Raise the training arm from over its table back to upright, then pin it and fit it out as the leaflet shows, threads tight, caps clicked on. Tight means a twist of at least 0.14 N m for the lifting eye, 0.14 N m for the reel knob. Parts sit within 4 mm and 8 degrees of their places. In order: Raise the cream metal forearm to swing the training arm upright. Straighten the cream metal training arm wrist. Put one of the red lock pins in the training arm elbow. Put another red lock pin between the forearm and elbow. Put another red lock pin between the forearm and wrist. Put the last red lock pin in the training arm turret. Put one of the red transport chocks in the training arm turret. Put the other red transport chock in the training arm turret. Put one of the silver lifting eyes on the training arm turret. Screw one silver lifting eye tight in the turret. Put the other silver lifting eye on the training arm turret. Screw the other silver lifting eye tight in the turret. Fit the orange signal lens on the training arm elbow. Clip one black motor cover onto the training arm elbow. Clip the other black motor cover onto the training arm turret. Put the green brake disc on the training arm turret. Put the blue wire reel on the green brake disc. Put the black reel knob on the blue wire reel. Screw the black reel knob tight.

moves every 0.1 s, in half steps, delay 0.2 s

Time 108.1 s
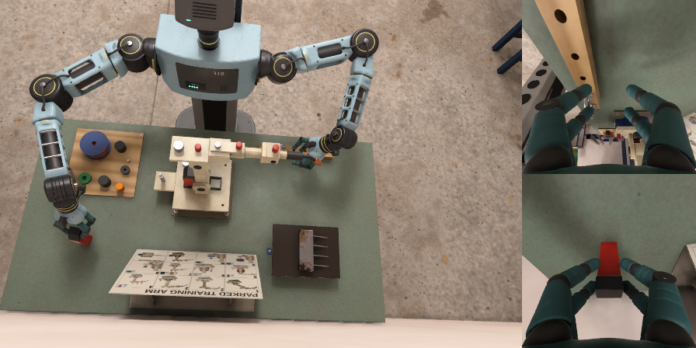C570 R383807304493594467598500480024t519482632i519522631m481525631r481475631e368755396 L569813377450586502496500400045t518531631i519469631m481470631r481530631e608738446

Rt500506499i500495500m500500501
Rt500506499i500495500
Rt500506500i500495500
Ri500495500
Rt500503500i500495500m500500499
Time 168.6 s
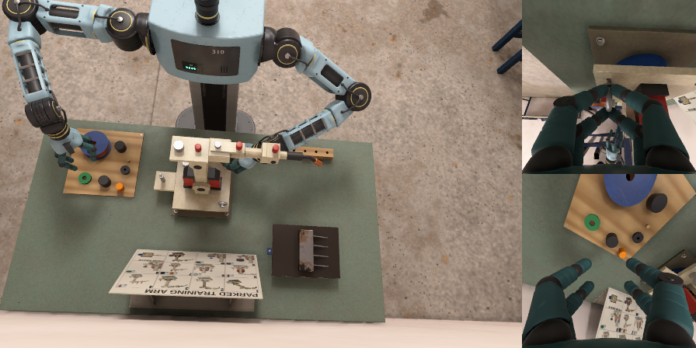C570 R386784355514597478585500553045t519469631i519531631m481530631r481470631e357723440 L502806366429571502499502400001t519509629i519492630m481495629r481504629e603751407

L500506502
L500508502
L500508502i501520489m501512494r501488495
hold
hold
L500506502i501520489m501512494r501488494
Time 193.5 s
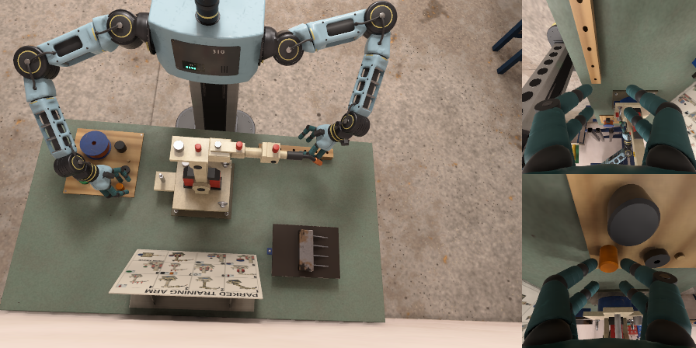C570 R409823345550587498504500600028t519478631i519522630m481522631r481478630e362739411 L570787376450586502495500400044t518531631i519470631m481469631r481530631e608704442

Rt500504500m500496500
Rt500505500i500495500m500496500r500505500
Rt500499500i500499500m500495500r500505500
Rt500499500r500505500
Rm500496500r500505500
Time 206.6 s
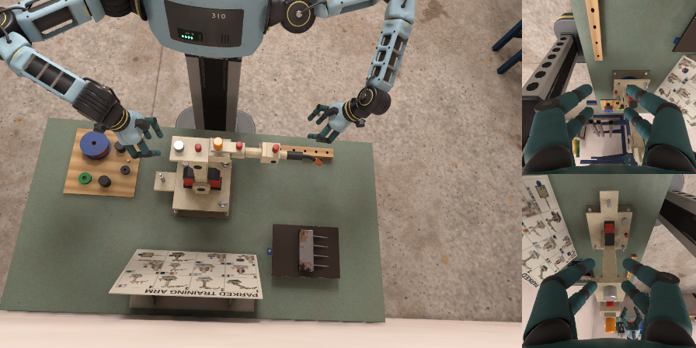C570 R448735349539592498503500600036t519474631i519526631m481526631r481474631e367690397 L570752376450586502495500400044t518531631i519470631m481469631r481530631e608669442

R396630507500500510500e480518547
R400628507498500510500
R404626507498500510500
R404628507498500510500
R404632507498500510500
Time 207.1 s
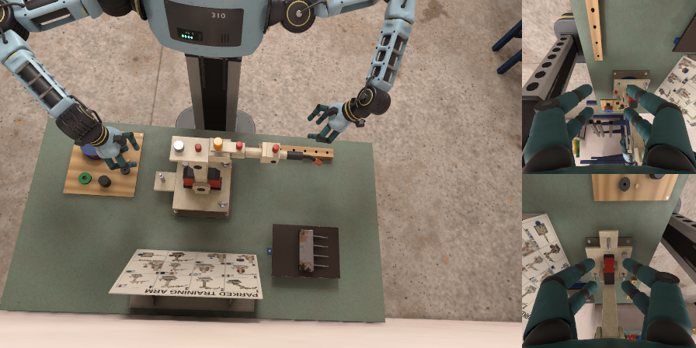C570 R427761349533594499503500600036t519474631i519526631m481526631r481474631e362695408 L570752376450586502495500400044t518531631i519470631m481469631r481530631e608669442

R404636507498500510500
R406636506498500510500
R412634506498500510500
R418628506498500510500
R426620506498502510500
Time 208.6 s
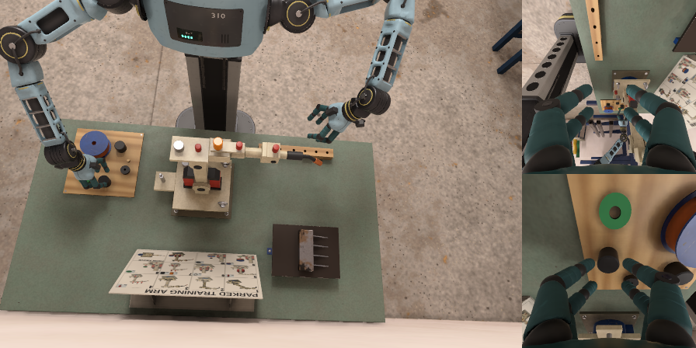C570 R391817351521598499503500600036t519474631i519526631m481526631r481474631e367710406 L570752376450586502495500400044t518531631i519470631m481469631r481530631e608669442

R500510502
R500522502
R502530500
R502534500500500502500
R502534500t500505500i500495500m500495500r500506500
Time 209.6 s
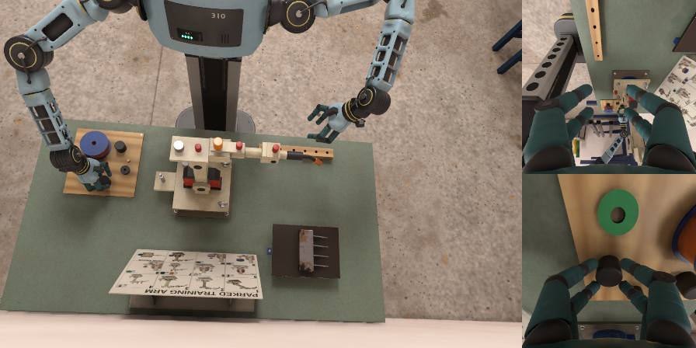C570 R391824351520598499503500600027t519479631i519522631m481522631r481479631e370715403 L570752376450586502495500400044t518531631i519470631m481469631r481530631e608669442

Ri500501500m500499500r500501500
Rt500505498i500492497m500491497r500509496
Rt500510495i500483493m500483493r500518492
Rt500514493i500476489m500476489r500523489
Rt500513495m500478490
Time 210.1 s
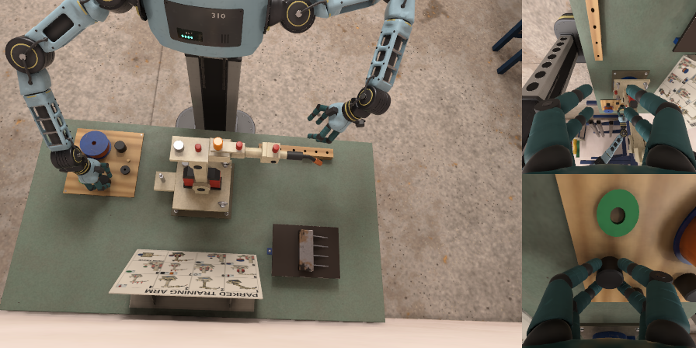C570 R391825351520598499503500600019t519483631i519519631m481518631r481483631e370716403 L570752376450586502495500400044t518531631i519470631m481469631r481530631e608669442

R500492500i500479491
R500482500t499511496
R504464502500502500500
R512444501
R526418501
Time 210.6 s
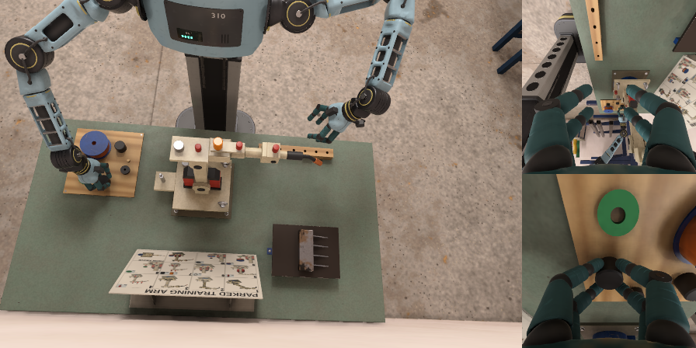C570 R391824351520598499503501600015t519486630i519516630m481516630r481485630e370715403 L570752376450586502495500400044t518531631i519470631m481469631r481530631e608669442

R540398500
R554384499
R564376499500502498500
R574368499
R578364500502504498500
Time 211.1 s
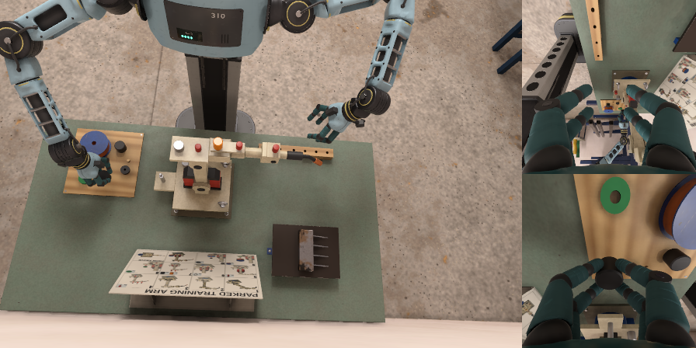C570 R397808350520598498504501600015t519486630i519516630m481516630r481485630e365707407 L570752376450586502495500400044t518531631i519470631m481469631r481530631e608669442

R580364500
R580366500502502500500e498466492
R582366500502502500500e501466484
R584364500502502500500e505466476
R584364500
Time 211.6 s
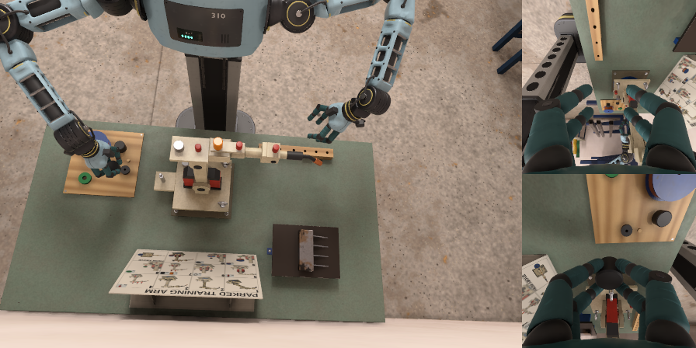C570 R412782350520598498506501600015t519486630i519516630m481516630r481485630e362699410 L570752376450586502495500400044t518531631i519470631m481469631r481530631e608669442

R584366500502502500500
R586366500
R588366500502502498500
R590368500502502498500
R590370500
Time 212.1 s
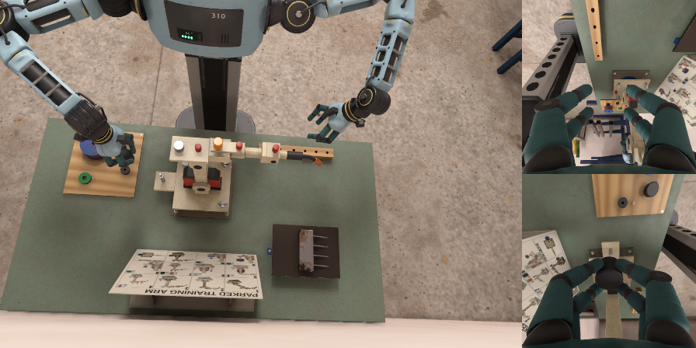C570 R429755349519598497508501600015t519486630i519516630m481516630r481485630e364693404 L570752376450586502495500400044t518531631i519470631m481469631r481530631e608669442

R594372500500502500500e553452427
R600374499500502500500e559446427
R602386499500504498500
R602408501
R594444502
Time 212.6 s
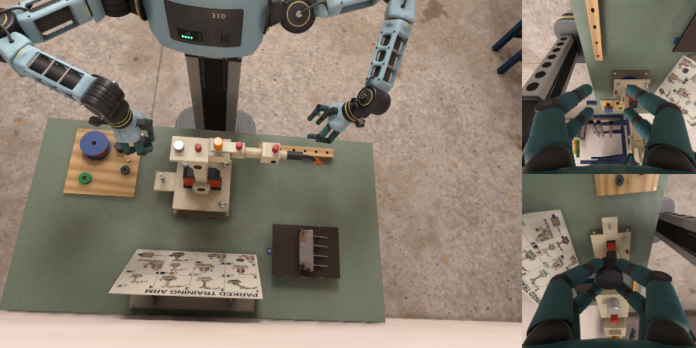C570 R447729349519598497510501600014t519486630i519516630m481516630r481485630e372684391 L570752376450586502495500400044t518531631i519470631m481469631r481530631e608669442

R582480502500502500500
R560512501
R538532502
R518534501500500498500
R506526502
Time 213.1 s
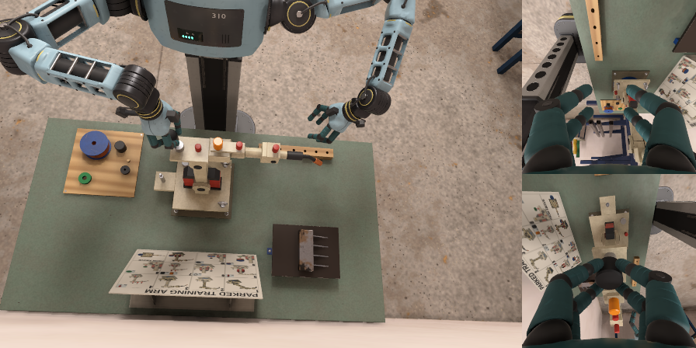C570 R465719348519598497512501599014t519486630i519516630m481516630r481485630e385678379 L570752376450586502495500400044t518531631i519470631m481469631r481530631e608669442

R500514502
hold
hold
hold
hold
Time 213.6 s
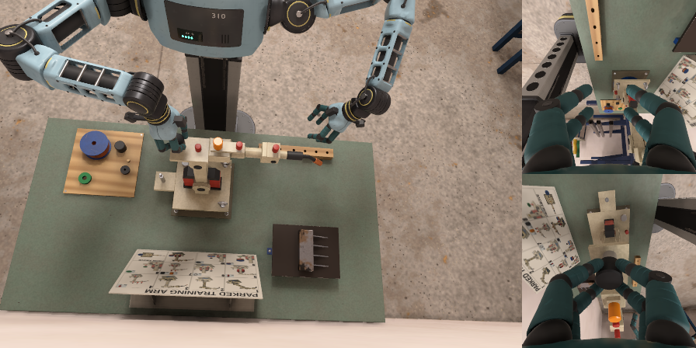C570 R468724348520598497512500599014t519486630i519516630m481516630r481485630e387680378 L570752376450586502495500400044t518531631i519470631m481469631r481530631e608669442

R498500504
R498502504
R498504504500500502500
R498508504
R498514504500500504500
R498522504
R498526502
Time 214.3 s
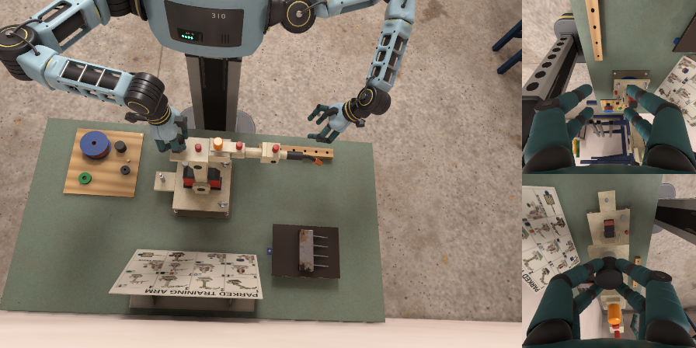C570 R468724348519598497512500599014t519486630i519516630m481516630r481485630e387681378 L570752376450586502495500400044t518531631i519470631m481469631r481530631e608669442

R498528502
R498526502
R498522504
R496518502
R496512502
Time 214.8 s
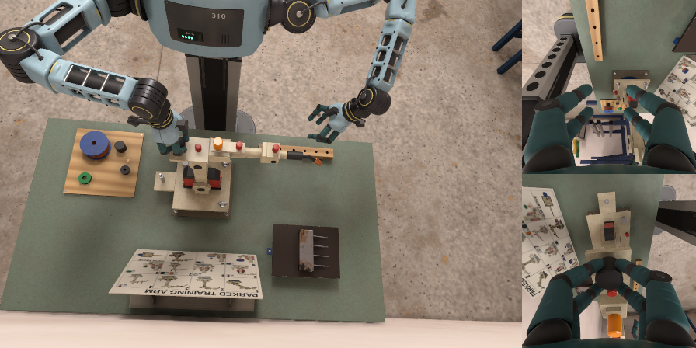C570 R468729348518598498512500599014t519486630i519516630m481516630r481485630e387682377 L570752376450586502495500400044t518531631i519470631m481469631r481530631e608669442

R498510502
hold
R498510502500500500500
hold
hold
R498506502t499508497i501485494m501484493r501516493
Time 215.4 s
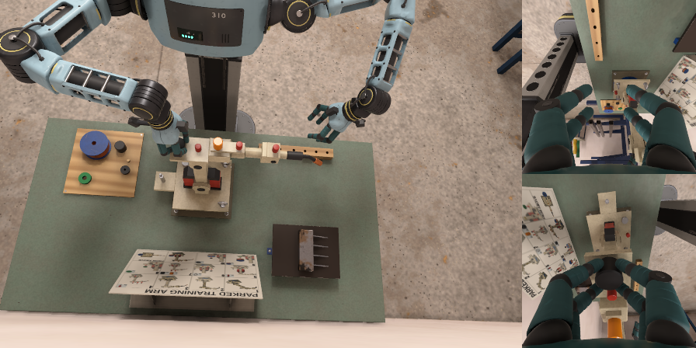C570 R468731348518598497512501599014t519486630i519516630m481516630r481485630e387683377 L570752376450586502495500400044t518531631i519470631m481469631r481530631e608669442

R498502502t500503499i500495498m500495498r500506498
Rt500499500i500501500m500501500r500499500
R498500502t500497500i500503500m500503500r500497500
R498492504t500495500i500504500m500504500r500495500
R498478504t500490500i500509500m500508500r500490500
R494450504t499489501i500509501m500509501r500489501
R490424506t499494501i500505501m500505501r500494501
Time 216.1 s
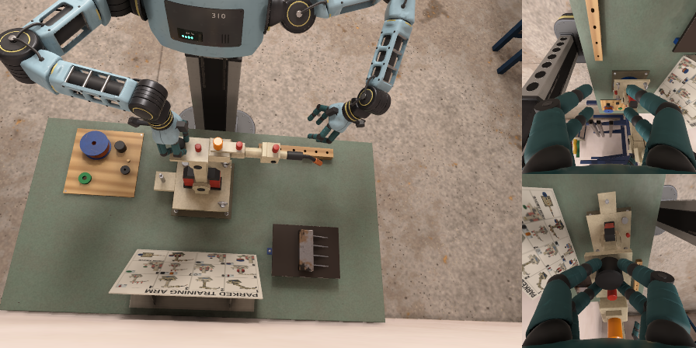C570 R468731348518598497512501599021t519482630i519519630m481519630r481482630e387683377 L570752376450586502495500400044t518531631i519470631m481469631r481530631e608669442

R477412515r500498500
R461416524500498500500t500501500i500499500e475464525
R440448535i500499500
R420488546
R404540553502498498500
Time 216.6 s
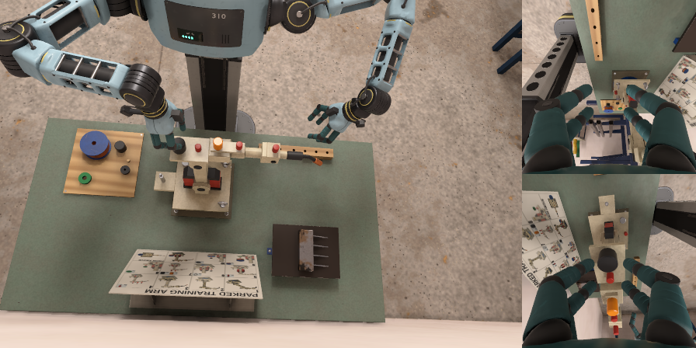C570 R465718350518598497512501599037t518473631i519527631m481526631r481474631e385678379 L570752376450586502495500400044t518531631i519470631m481469631r481530631e608669442

R399582557502496498500
R401614557
R406628554
R414632552502496502500
R420632548
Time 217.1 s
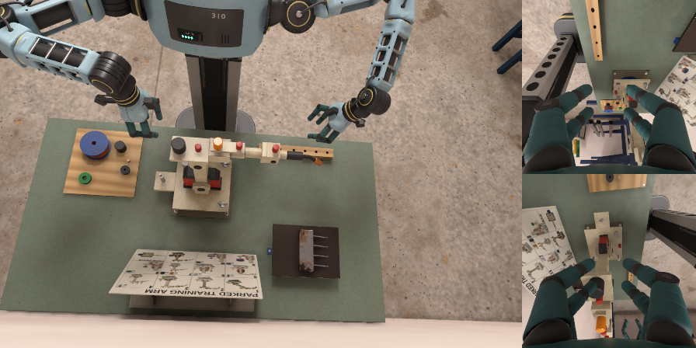C570 R448725359520598497510501599036t519474631i519526631m481526631r481474631e370683394 L570752376450586502495500400044t518531631i519470631m481469631r481530631e608669442

R422636548500496500500
R422640548
R422644548500498500500
R424644548500498500500
R426644546
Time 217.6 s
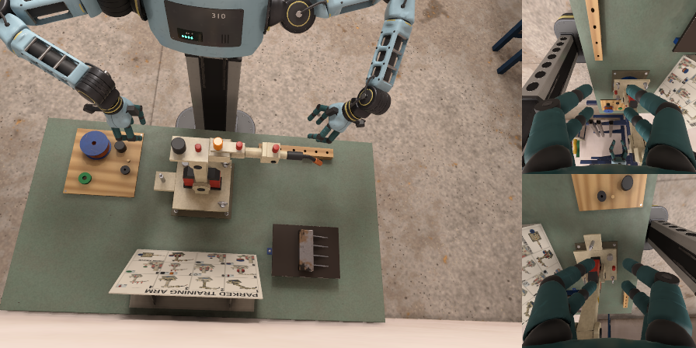C570 R432752368520598498508500600036t519474631i519526631m481526631r481474631e359692415 L570752376450586502495500400044t518531631i519470631m481469631r481530631e608669442

R426644544498498500500
R428642543498496502500
R430642543
R432638541
R436632537500498500500
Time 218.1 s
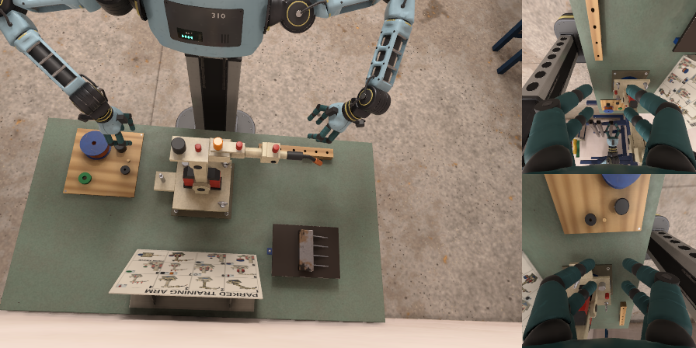C570 R417782376521598499506500600036t519474631i519526631m481526631r481474631e357695426 L570752376450586502495500400044t518531631i519470631m481469631r481530631e608669442

R442622535e507526478
R447610531498498500500e507522474
R459586524e507520476
R469560517
R482534511
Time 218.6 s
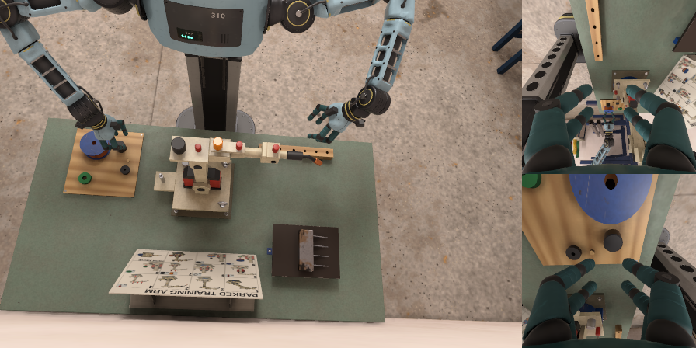C570 R405808384521598499504500600036t519474631i519526631m481526631r481474631e358700424 L570752376450586502495500400044t518531631i519470631m481469631r481530631e608669442

hold
hold
hold
hold
hold
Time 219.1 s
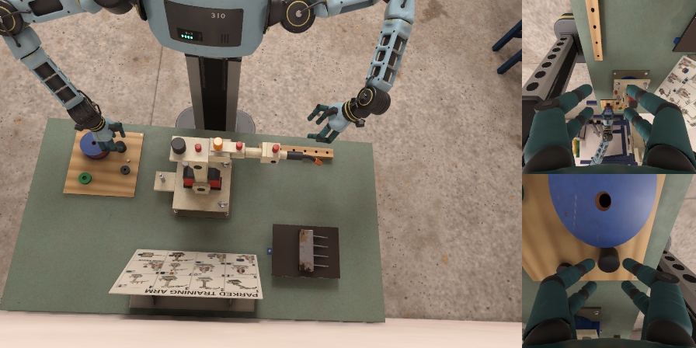C570 R401816386521598498504501600036t519474631i519526631m481526631r481474631e359702422 L570752376450586502495500400044t518531631i519470631m481469631r481530631e608669442

hold
R502500502
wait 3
R500504500
R502512500
R502522500500498500500
R502532502
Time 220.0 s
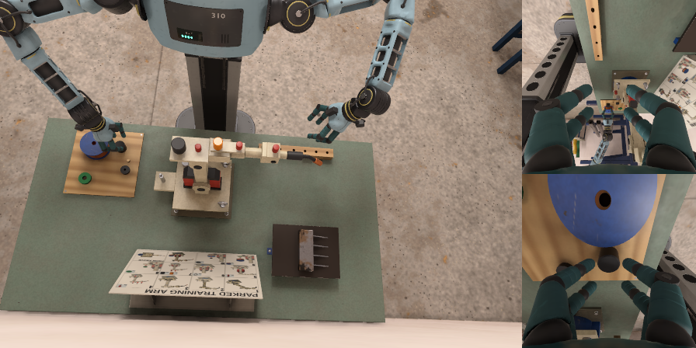C570 R401817385521598498504501600036t519474631i519526631m481526631r481474631e359703421 L570752376450586502495500400044t518531631i519470631m481469631r481530631e608669442

R500536502
R500536502t500505500i500495500m500494500r500504500
R500530502500500500500
R500522502i500495500m500494500r500504500
Rt500504500i500495500m500494500r500504500
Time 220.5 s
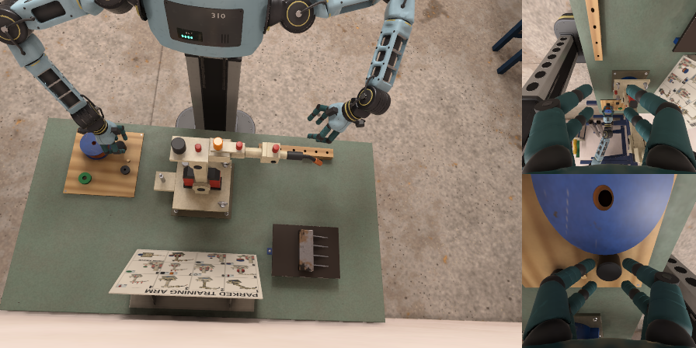C570 R401822385521598499503500600034t519475631i519525631m481525631r481474631e361706418 L570752376450586502495500400044t518531631i519470631m481469631r481530631e608669442

Rt500504500i500495500m500494500r500504500
R500502502t500504500i500495500m500494500r500504500
Rt500499500i500495500m500494500r500504500
Rt500499500i500500499m500500499r500504500
Rt500503499i500496499m500495498r500503499
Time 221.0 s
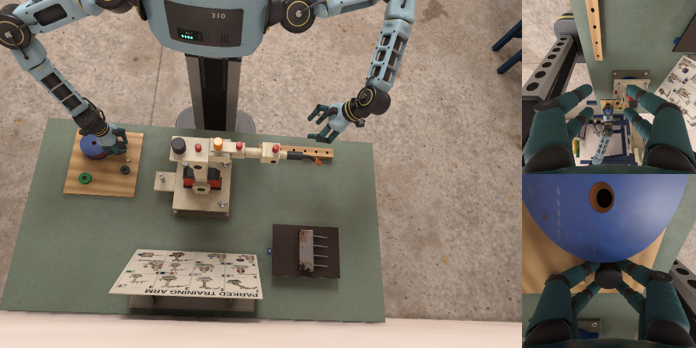C570 R401825385521598499503500600020t519481631i519518631m481516632r481481631e362708417 L570752376450586502495500400044t518531631i519470631m481469631r481530631e608669442

Rt500510497i500489496m500488495r500510496
Rt500512496i500483494m500482493r500515494
R500492502
R500482502i500485494
R504462500500502500500m500485494
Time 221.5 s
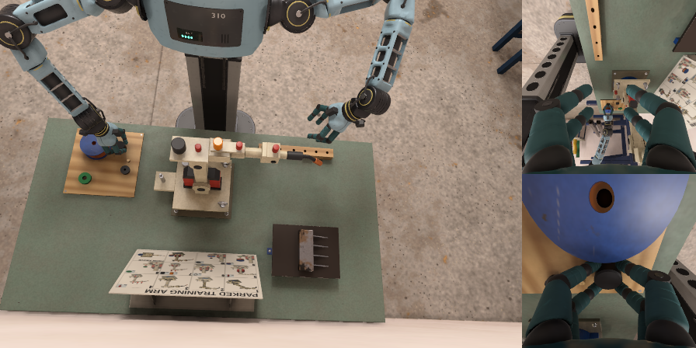C570 R401825385521598499503500600017t519483630i519516631m481514631r481483630e362708417 L570752376450586502495500400044t518531631i519470631m481469631r481530631e608669442

R512446497500506500500
R530424493500512500500
R549408486500518500500t500511496i500484493m500483493r500516494
R573398479502526500500t500513495i500482491m500481491r500518492
R595394471500530502500t499514494i500479490m500479490r500520491
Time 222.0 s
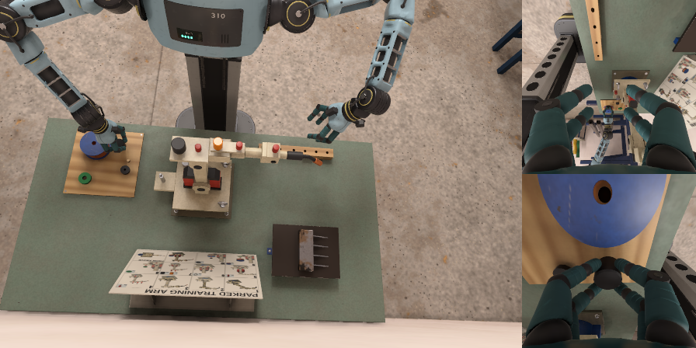C570 R403818385520598498506500600016t519483630i519515631m481514631r481483630e360704420 L570752376450586502495500400044t518531631i519470631m481469631r481530631e608669442

R611398467500534502500t499514495
R622404464500536500500i500480491
R626414464500536500500e523516427
R628422462500536500500
R632436462500536500500
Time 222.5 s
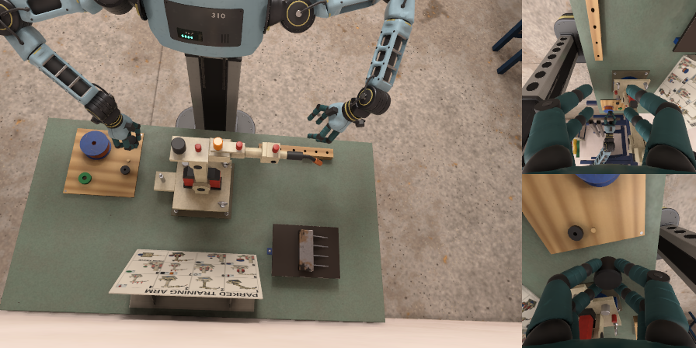C570 R421798379519598495526500597015t519483630i519515630m481513631r481484630e359702419 L570752376450586502495500400044t518531631i519470631m481469631r481530631e608669442

R638450459500536498500
R638478459500536498500
R630508464500536498500e593556397
R609544471498534498500e590560422
R585570478498530496500
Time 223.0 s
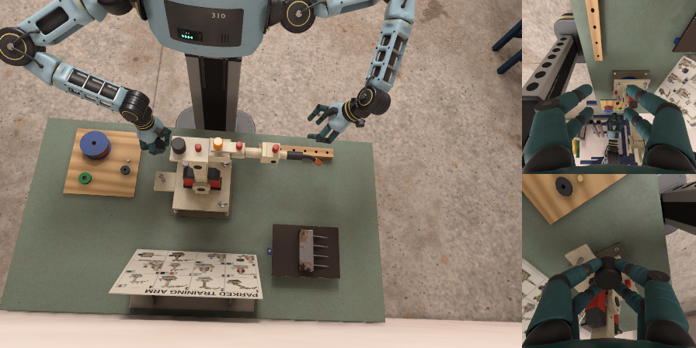C570 R448786371516598491549500587015t519483630i519515630m481513631r481484630e370709399 L570752376450586502495500400044t518531631i519470631m481469631r481530631e608669442

R555578487498522496500
R530572495498516498500
R512554499
R502536502
R498520502498502498500
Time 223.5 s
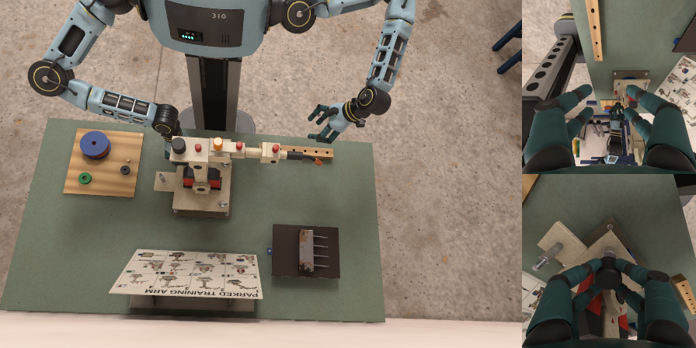C570 R465797366515598487565500576015t519483630i519515630m481513631r481484630e385720388 L570752376450586502495500400044t518531631i519470631m481469631r481530631e608669442

hold
hold
hold
hold
hold
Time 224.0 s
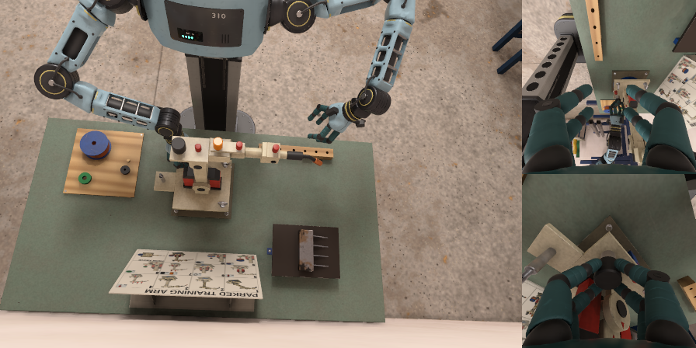C570 R465802366515598486567500575015t519483630i519515630m481513631r481484630e386723389 L570752376450586502495500400044t518531631i519470631m481469631r481530631e608669442

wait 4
R496500502
R498502502502500502500
R498504502504500504500
R500508500504500504500
R500514500
R500520502502500502500
R498526502
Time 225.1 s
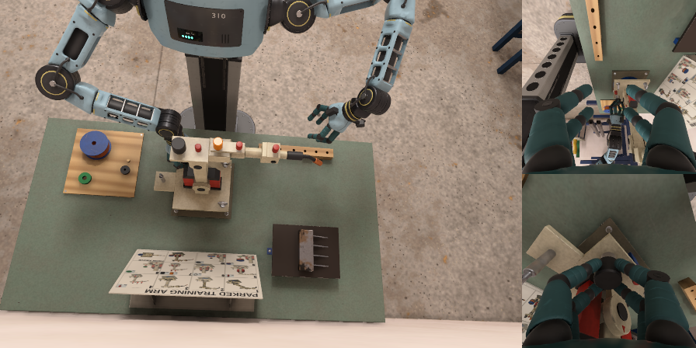C570 R465803365514598488567500574015t519483630i519515630m481513631r481484630e387723388 L570752376450586502495500400044t518531631i519470631m481469631r481530631e608669442

R498528502
R498526502
R498524502
R498518502
R498512502
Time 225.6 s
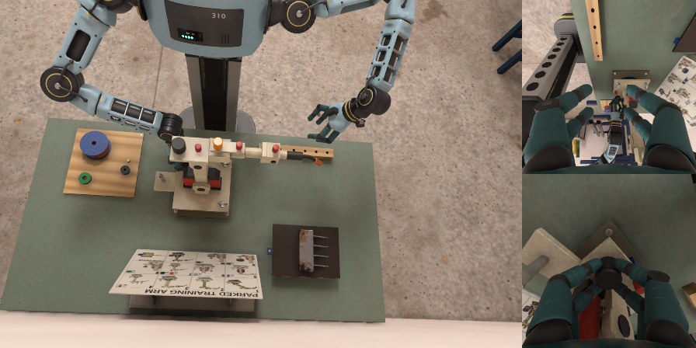C570 R465809365513598489567500574015t519483630i519515630m481513631r481484630e389725388 L570752376450586502495500400044t518531631i519470631m481469631r481530631e608669442

Ri501479491m501480491r501519492
Ri501480491m501480491r501519492
Ri501480491m501480491r501519492
Ri501480491m501480491r501519492
Ri501480491m501480491r501519492
Ri501480491m501480491r501519492
R498508502t499507498i501489496m501490496r501510497
R498504502t500501500i500501500m500501500r500501500
R498502502t500498500i500502500m500502500r500498500
Rt500496500i500504500m500504500r500496500e502496496
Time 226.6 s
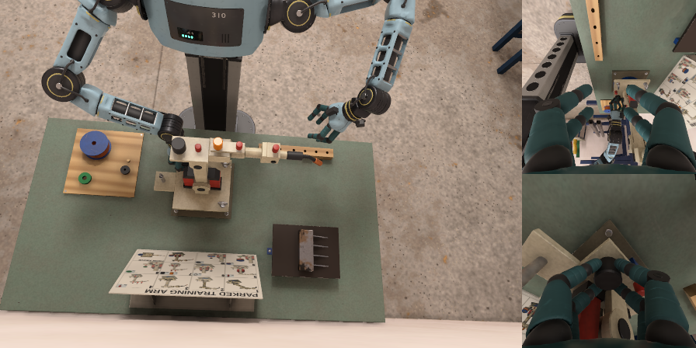C570 R465809366513598488567500574016t519483630i519515630m481513631r481483630e390726388 L570752376450586502495500400044t518531631i519470631m481469631r481530631e608669442

R498496502t500492500i500509500m500511500r500492500
R498486502t499491500i500510500m500513500r500490500
R494466504t499495500m500509500r500495500
R490444502500498500500i500503500m500503500r500498500
R476420503502498502500t500496501i500505501m500504501r500496501
